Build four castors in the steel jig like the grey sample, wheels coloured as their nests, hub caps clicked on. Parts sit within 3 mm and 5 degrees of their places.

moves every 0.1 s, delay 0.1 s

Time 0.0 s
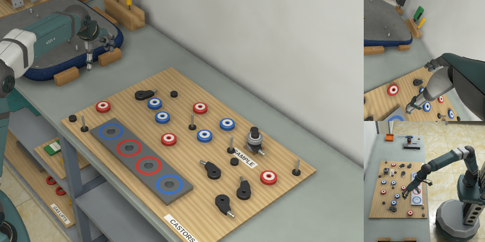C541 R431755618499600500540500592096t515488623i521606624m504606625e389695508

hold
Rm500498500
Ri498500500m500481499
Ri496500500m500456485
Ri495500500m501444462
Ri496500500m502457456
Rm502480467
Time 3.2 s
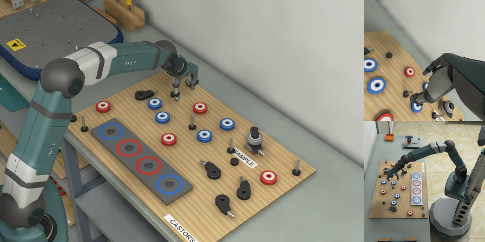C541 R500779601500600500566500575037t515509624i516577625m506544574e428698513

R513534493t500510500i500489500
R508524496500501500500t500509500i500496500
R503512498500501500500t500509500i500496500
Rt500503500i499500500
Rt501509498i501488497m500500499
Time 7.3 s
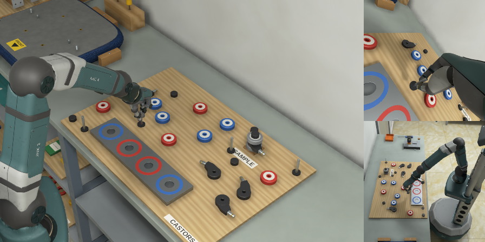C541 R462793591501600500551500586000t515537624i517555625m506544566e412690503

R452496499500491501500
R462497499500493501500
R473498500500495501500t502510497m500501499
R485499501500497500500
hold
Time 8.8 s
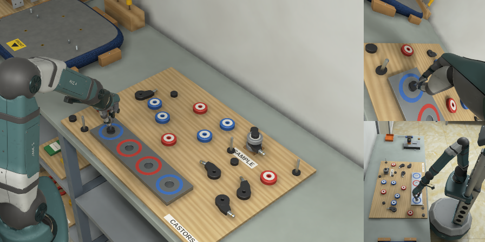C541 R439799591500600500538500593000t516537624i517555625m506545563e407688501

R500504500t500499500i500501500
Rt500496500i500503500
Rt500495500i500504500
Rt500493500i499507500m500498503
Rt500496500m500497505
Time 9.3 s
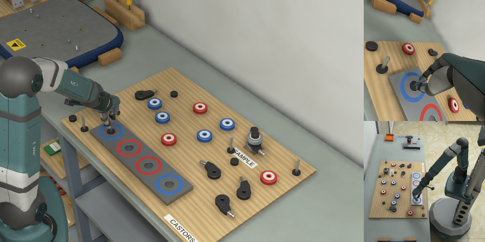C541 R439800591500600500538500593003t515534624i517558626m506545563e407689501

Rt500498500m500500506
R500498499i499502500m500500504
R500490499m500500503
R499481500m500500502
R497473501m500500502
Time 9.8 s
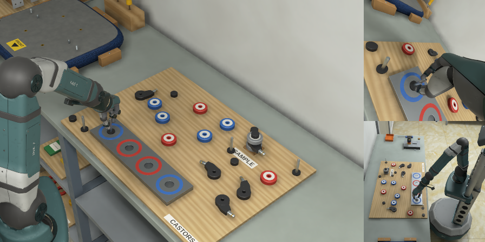C541 R439799590500600500538500593009t515530624i515564626m506543569e407688500

R493472502500499500500m500500502
R483480505500496500500m500500502
R470492508500492500500m500500502
R459501511499489500500m500500502
R454505512500489500500m500501502
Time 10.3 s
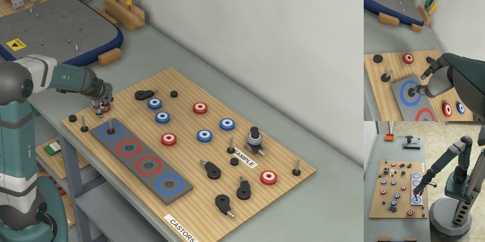C541 R433788592500600500532500595009t515530624i515564626m507543572e403687494

R461509510500491500500
R473511507500494501500
R486508504
R494503502500499500500
R498500500
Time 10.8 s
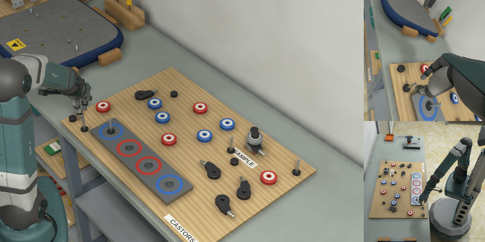C541 R417792596500600500519500598009t515530624i515564626m507544574e402687497

hold
hold
hold
R500509500
R500518500
R500522500
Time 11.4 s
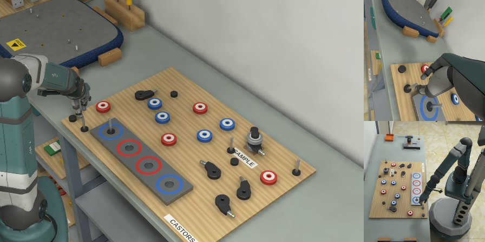C541 R416793596500600500518500598009t515530624i515564626m507544574e402687498

R500520500t500505500i501494500
R500515499
R500510500
Rt500504500i500494500
R500501500t500504500i500495500
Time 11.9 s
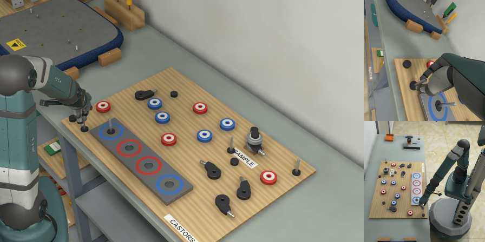C541 R416802596500600500518500598002t515534624i516559626m507544574e403689504

Rt500504500i501494500
Rt500501500i501497499
R500499500t500505498i501493497m500500499
R501493499t500509497i501490496m500500497
R504484497500501500500t501511496i501490496
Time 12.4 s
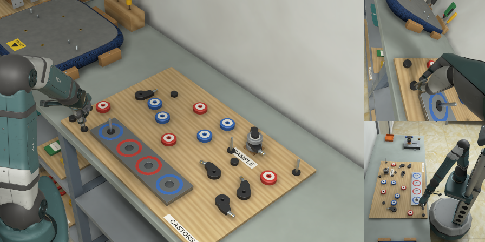C541 R416802596500600500518500598000t515535625i517555626m507544574e403689504

R513475491500504500500i502490496m500500497
R521469486500506500500m500500497
R528467481500508500500m500500497
R532468478500509500500t502510497m500500497
R534475477500510500500
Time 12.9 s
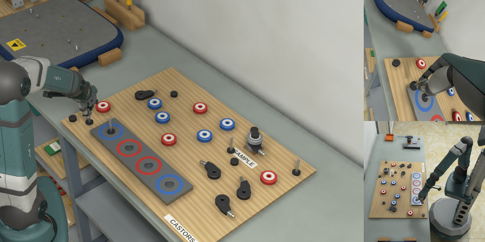C541 R426788590500600500528500596000t515537624i517554625m507544569e401686489

R536484477500510500500m500500497
R538499476499511500500
R540511474499511500500
R540518474500512499500i501490497m500500497
R538518475500511499500
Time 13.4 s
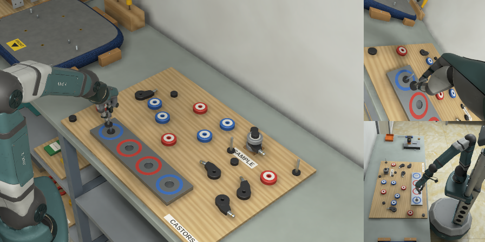C541 R442785579499600500544500590000t515537624i517554625m507544566e400685484

R530514480500509500500
R521510486499506500500m500501499
R512505492
R506502496500501499500
hold
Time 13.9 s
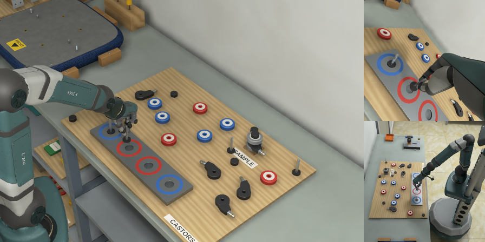C541 R455791571500600500556500583000t515537624i516554626m507545563e403686486

hold
R501507501
R502514501
R502517501
R501515500
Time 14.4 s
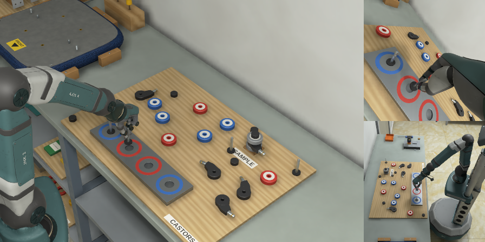C541 R455794571500600500556500583000t515537624i516554626m507545563e404686488

R500512500
R500509500t501508498i501492497
R499506500t500503499i500497499
R499503500t500499500i500501500
R500501500t500497500i499503500
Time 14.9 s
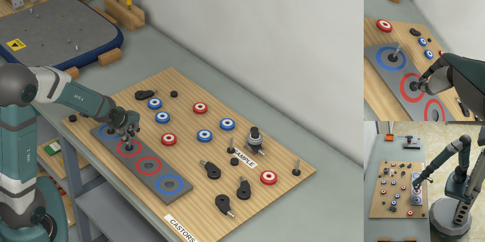C541 R456800571500600500556500583000t515536624i516555626m507545563e407687492

Rt500495500i499505500
Rt500493500i499509499m500498503
Ri499507500m500497505
Rt500499500m500500506
R500499500t501500500i500502500m500500504
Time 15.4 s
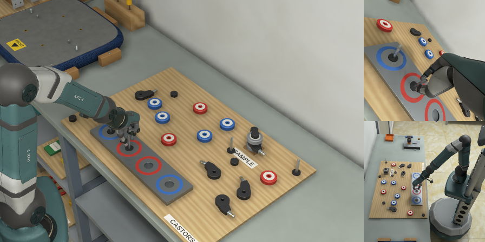C541 R456800571500600500556500583009t515529624i515563625m507543565e407687492

R500491500t500501500m500500503
R500482500m499500502
R502473499m499500502
R506470499500501500500m500500502
R517477500500504500500m500500502
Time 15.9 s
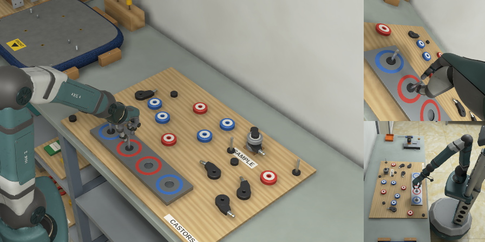C541 R456793571500600500556500583010t515529624i515565625m506543570e404686488

R529489500500506500500m500500502
R542498500499508500500m500500502
R551500499500510500500
R555502498500510500500m500501502
R556502498500510500500
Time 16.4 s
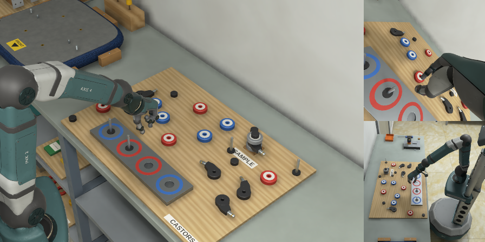C541 R472787572500600500565500576010t515529624i515565625m506543573e408687491

R557502498500509499500
R558502497500508499500
R557502497500508499500
R557502497500508499500
R557502498500507499500
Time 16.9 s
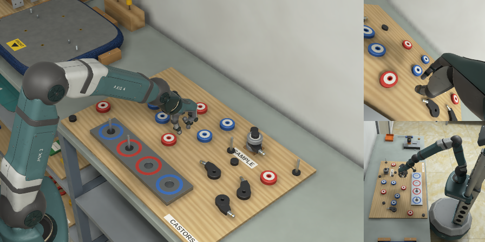C541 R503788572499600500577501564010t515529624i515565625m506544574e426693502

R557502498500506499500
R554503498500506499500
R550503498501505499500
R538506498501504499500
R525508498
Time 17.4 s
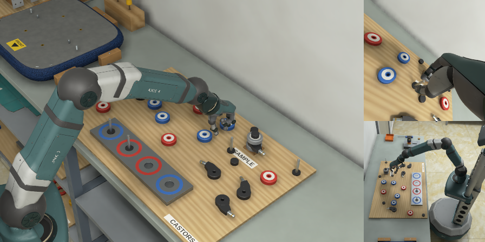C541 R528790572499600500583501556010t515529624i515565625m506544574e440701507

R512506498500501499500
R505502499
hold
hold
R499509500
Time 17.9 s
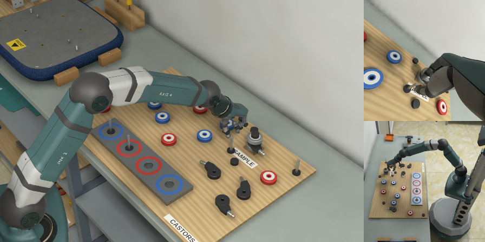C541 R535792571500600500584500554010t515529624i515565625m506544574e444705509

R499518500
R500523500
R500520500t500505500i500496500
R500515500
R500509500i500496500
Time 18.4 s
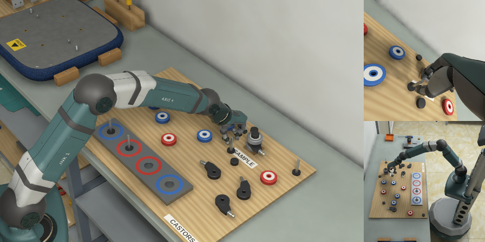C541 R535801571500600500584500554007t515531624i515563625m506544574e447708511

R500504500t500504500i500495500
Rt500504500
Rt500504500i501495500
Rt500504500i501495500
R499499499t500501500i500498500
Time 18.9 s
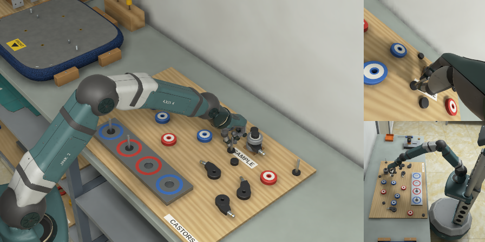C541 R535802571500600500584500554000t515537625i516558626m506544575e447708511

R496494497t500505498i500496498m500500499
R491488492t501509497i501492497m500500497
R480485483500501500500t501511496i502490496
R469487475m500500497
R461489469500501500500m500500497
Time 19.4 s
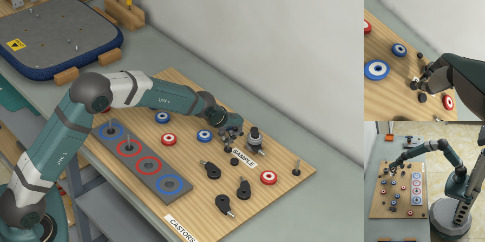C541 R529798567500600500585500553000t515538624i516556625m506544572e440701506

R459490467500501501500i501490497m500500497
R458492466500502501500m500500497
R457494466
R457494465499502501500i502490496m500500497
R458494465
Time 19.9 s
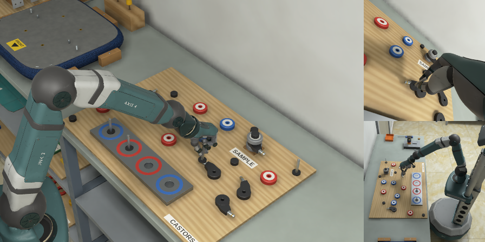C541 R510794551501600501586499551000t515538624i516556626m506544568e425691495

R459494466499502501500
R462495469500502500500m500500497
R470496476500502500500
R479497483
R490499491m500501498
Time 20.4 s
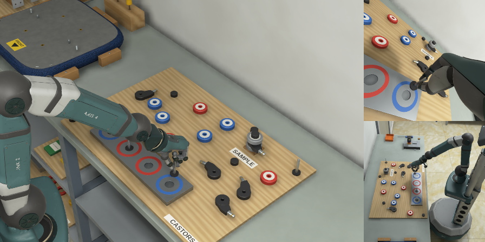C541 R489791534501600501588499548000t515538624i516556625m507544564e403685482

hold
R500500499499500501500
hold
hold
R501507501
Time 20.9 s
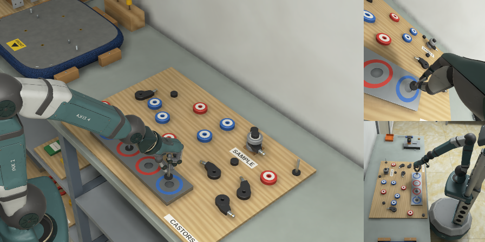C541 R487791532500600500588500548000t515538624i516556625m507545563e402685482

R502514501
R501517501
R500515500
R500511500
R501508500t502508498i501493498
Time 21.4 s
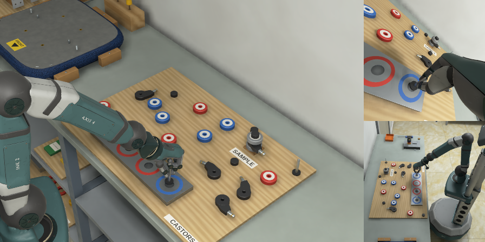C541 R488797533500600500588500548000t515538624i516556625m507545563e406686484

R500506500t500503499i500498499
R500504500t500499500i500501500
Rt500497500i500503500
Rt500495500i500505500
Rt500493500i499506500m500499505
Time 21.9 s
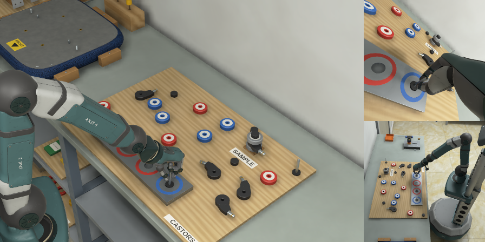C541 R488800533500600500588500548000t515536624i516558625m507545563e408686485

Rt500495500m500499504
Ri499502500m500499508
R500499500t500498500i499501500m500500505
R500491500
R500481500m500500502
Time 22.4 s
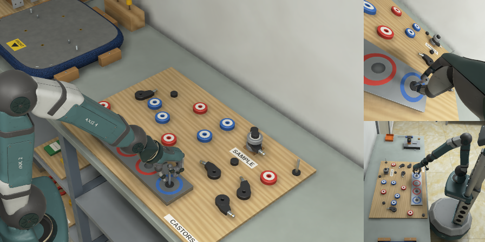C541 R488800533500600500588500548009t515530624i515564625m507544570e408686485

R502473500m500500502
R508470501500501500500
R521478503500502500500m500500502
R534490505500503500500
R546499507500504500500m499500502
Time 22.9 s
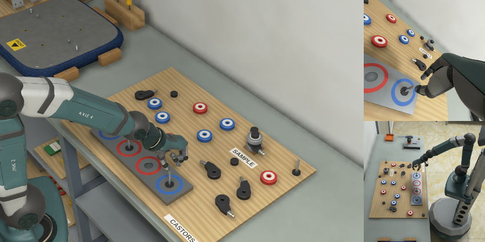C541 R492788533500600500588500547010t515529624i515564625m507544572e403686482

R553501508500504500500
R556501508500504500500
R557502508500503499500
R557502507500503499500
R557502507500503499500
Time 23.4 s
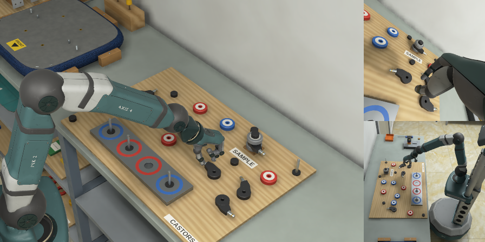C541 R518788538499600500591501541010t515529624i515564625m506544574e424690491

R557502508500503499500
R558502508500503499500
R557502507
R557502508500502499500
R557502508501502499500
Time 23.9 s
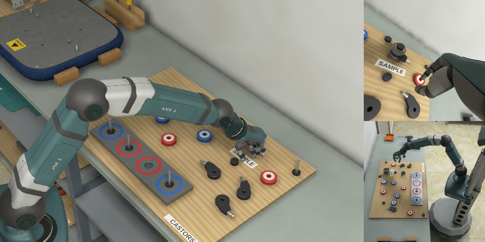C541 R548788542499600499593501537010t515529624i515564625m506544574e446703499

R557502508501502499500
R555502508501502499500
R552503508
R540506506500501499500
R526508503
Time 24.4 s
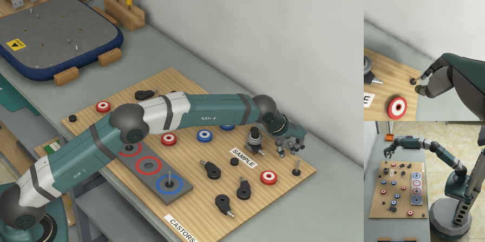C541 R576789547499600500594501533010t515529624i515564625m506544574e468727504

R513505501
hold
hold
hold
hold
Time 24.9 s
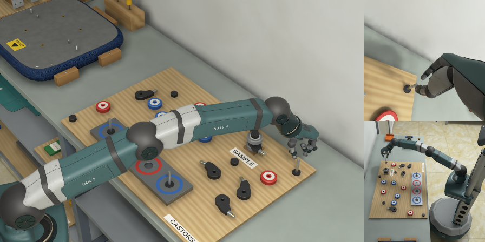C541 R583792548500600500594501533010t515529624i515564625m506544574e474740506

R500509500
R500518500
R500523499
R500520500t500505500i501495500
R499515500
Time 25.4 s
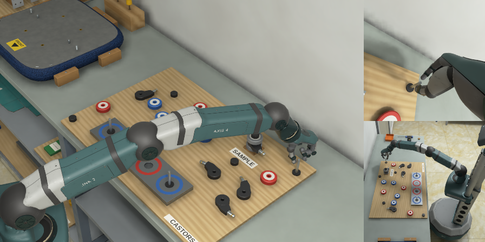C541 R583798548500600500594500533010t515529624i515564625m506544574e474740506

R500510500i501494500
Rt500504500i500494500
Rt500504500i500495500
Rt500504500i501494500
Rt500500499i501496500
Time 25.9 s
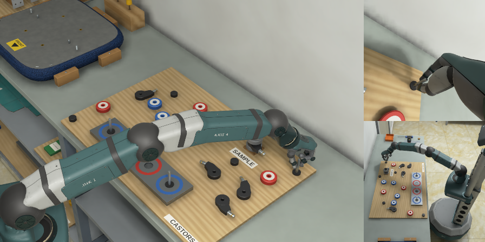C541 R583802548500600500594500533000t515535624i516556626m506544574e474741506

R498499500t500504499i501494498m500500499
R493494500t501508497i501491496m501500497
R485488501t501512497i501491496
R471483502500498499500m500500497
R458482502500497500500i502490497m500500497
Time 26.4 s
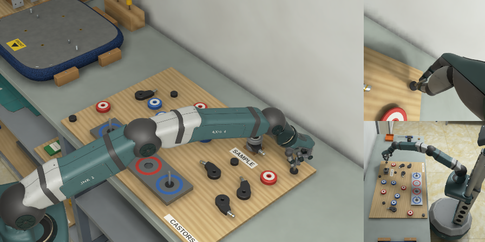C541 R580800548500600500594500533000t515536624i516554625m506544572e472735506

R448485502500497500500m500500497
R445492502500497501500i502489496m500500497
R443497503500496501500
R443498503500496501500m500500497
R443498503500496501500
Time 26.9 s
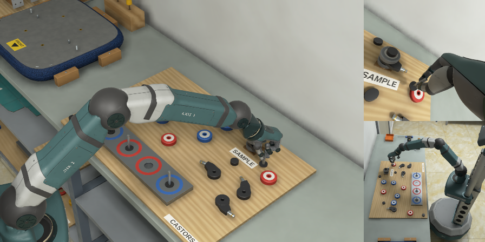C541 R555794549501600500592499538000t515536624i517554626m506544568e453709502

R443498503500495501500
R443498504499495501500m500500497
R443498504499495501500
R443498504500494501500
R443498504500494501500
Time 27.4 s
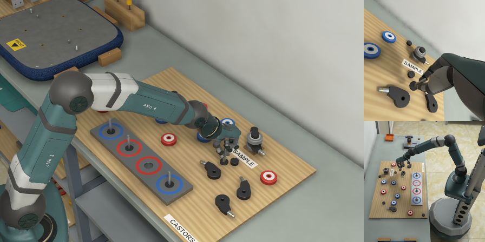C541 R525793550501600500589499546000t515536624i517554626m506544564e434695498

R443498504500493501500
R443498505499493501500
R443498505499492501500t502511496m500501499
R443498505500492501500
R444498504500492501500
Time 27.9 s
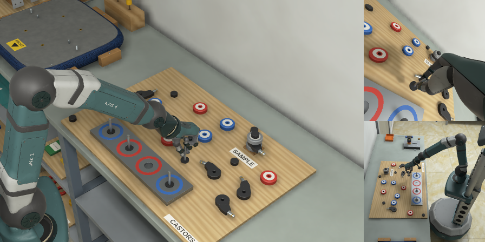C541 R496792551501600500582499557000t515537624i517554626m506544563e415688491

R448497504500492501500
R458498504499493501500
R471499504499495501500
R484500504500497501500
R494500503500499501500
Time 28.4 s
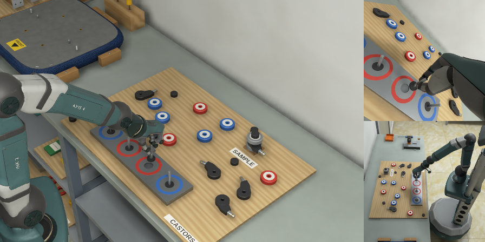C541 R472791551501600500574499567000t515537624i517554626m506545563e401685482

hold
hold
hold
hold
R500507501
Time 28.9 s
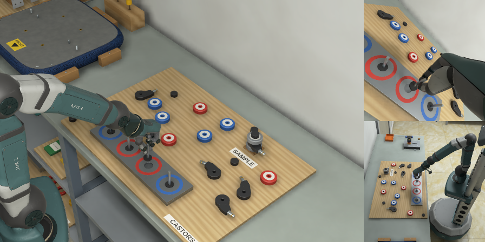C541 R472791552500600500574500567000t515537624i517554626m506545563e401685482

R501514501
R501517501
R500515500t502510497
R500511499
R500508499t502507498i501492497
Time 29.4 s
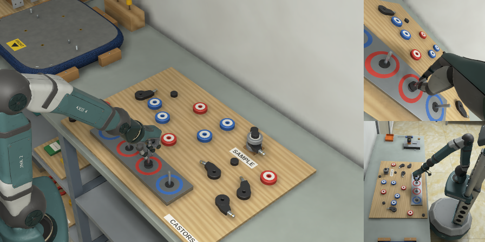C541 R472798552500600500574500568000t515537624i517554626m506545563e404686485

R500505500t500503499i500497499
R500504500t500499500i500501500
Rt500497500i500503500
Rt500495500i500505500
Rt500493500i499509500m500499505
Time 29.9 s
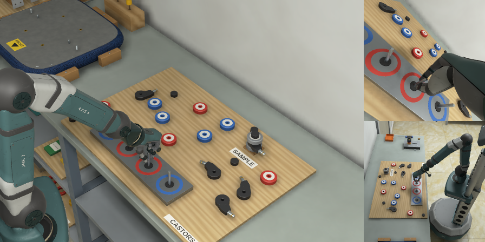C541 R472800552500600500574500567002t516534624i516556626m506545563e406686487

Ri499507500m500499504
Rt500499500i499504500m500499508
R500498500t500497500i500505500m500500505
R500491500t500485500i500516500
R500482500t500480500i500520500m500500502
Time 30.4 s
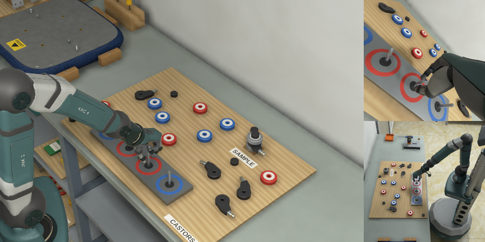C541 R472799552500600500574500567012t515528624i516566626m506544570e406686487

R500473502m500500502
R501470507m500500503
R503480518501499501500
R505494530502499502500
R507506543503499503500
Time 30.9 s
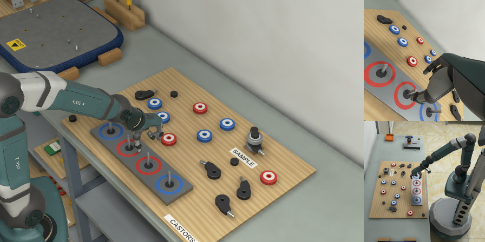C541 R473788557499600501573500568040t515509624i515584626m506544574e401685483

R508512550503499503500
R508515554504499503500
R508516555504499503500
R507515555504500503500
R507515555504500503500
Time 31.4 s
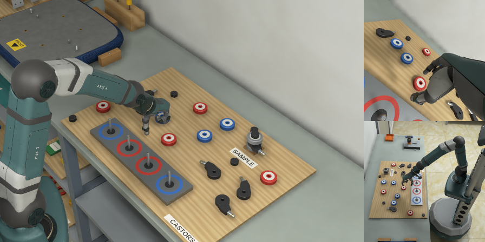C541 R477794583493600506572501569040t515509624i515584626m506544574e415690500

R508515553504501503500
R507514549504501502500
R505512539504501502500
R503510527503501501500
R502506513
